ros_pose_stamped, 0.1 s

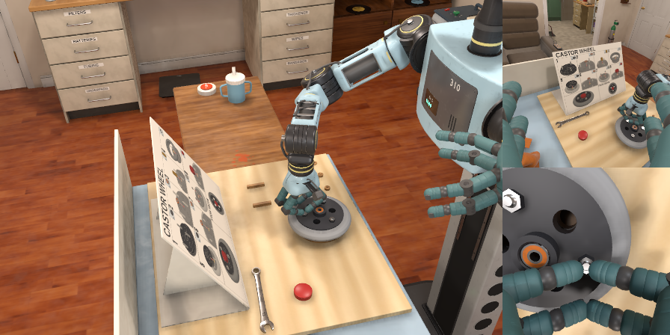R 442 -20 58, -1 1 -100, 97 24 0, 3, tips 19 -10 109, 19 10 109, -19 6 107, -19 -6 107. L 334 346 445, 78 -56 -27, -55 -83 11, 112, tips 19 66 131, 19 -66 131, -19 -66 131, -19 66 131. Base. Camera 721 883 942, -14 -78 -62, -98 21 -4
right_pose: {position: {x: 0.4419, y: -0.0198, z: 0.0581}, orientation: {x: -0.618, y: -0.786, z: -0.002, w: 0.006}}
right_gripper: {position: 0.0031}
right_thumb: {thumb_x: 0.0186, thumb_y: -0.0095, thumb_z: 0.1090}
right_index: {index_x: 0.0186, index_y: 0.0097, index_z: 0.1090}
right_middle: {middle_x: -0.0186, middle_y: 0.0060, middle_z: 0.1072}
right_ring: {ring_x: -0.0186, ring_y: -0.0058, ring_z: 0.1072}
left_pose: {position: {x: 0.3335, y: 0.3458, z: 0.4452}, orientation: {x: 0.773, y: -0.199, z: 0.563, w: 0.215}}
left_gripper: {position: 0.1117}
left_thumb: {thumb_x: 0.0186, thumb_y: 0.0661, thumb_z: 0.1310}
left_index: {index_x: 0.0186, index_y: -0.0661, index_z: 0.1310}
left_middle: {middle_x: -0.0186, middle_y: -0.0661, middle_z: 0.1310}
left_ring: {ring_x: -0.0186, ring_y: 0.0662, ring_z: 0.1310}
base: {forward: 0.0000, left: 0.0000, turn_left: 0.000}

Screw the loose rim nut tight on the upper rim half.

right_pose: {position: {x: 0.4327, y: -0.0194, z: 0.0576}, orientation: {x: -0.814, y: -0.581, z: 0.000, w: 0.003}}
right_gripper: {position: 0.0000}
right_thumb: {thumb_x: 0.0186, thumb_y: -0.0046, thumb_z: 0.1057}
right_index: {index_x: 0.0186, index_y: 0.0030, index_z: 0.1048}
right_middle: {middle_x: -0.0186, middle_y: 0.0024, middle_z: 0.1042}
right_ring: {ring_x: -0.0186, ring_y: -0.0022, ring_z: 0.1043}
left_pose: {position: {x: 0.3339, y: 0.3457, z: 0.4452}, orientation: {x: 0.773, y: -0.199, z: 0.563, w: 0.214}}
base: {forward: -0.0001, left: 0.0001, turn_left: 0.000}
